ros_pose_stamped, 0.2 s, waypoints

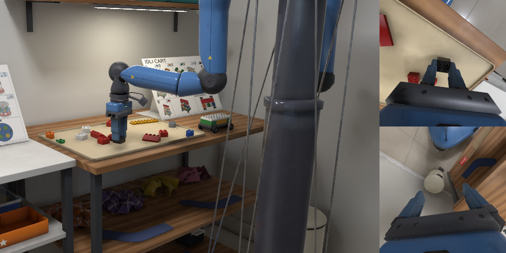R 325 -303 115, 0 0 -100, 34 94 0, 94. L 242 462 52, -1 1 -100, -71 71 1, 30. Base. Camera -1282 786 487, 90 -35 -25, -35 -94 4
right_pose: {position: {x: 0.3251, y: -0.3035, z: 0.1150}, orientation: {x: -0.171, y: -0.985, z: 0.000, w: 0.001}}
right_gripper: {position: 0.0940}
left_pose: {position: {x: 0.2417, y: 0.4623, z: 0.0517}, orientation: {x: 0.382, y: -0.924, z: -0.005, w: 0.002}}
left_gripper: {position: 0.0304}
base: {forward: 0.0000, left: 0.0000, turn_left: 0.000}

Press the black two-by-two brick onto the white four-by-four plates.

left_pose: {position: {x: 0.2934, y: 0.4400, z: 0.0585}, orientation: {x: 0.365, y: -0.931, z: -0.001, w: 0.000}}
left_gripper: {position: 0.0000}
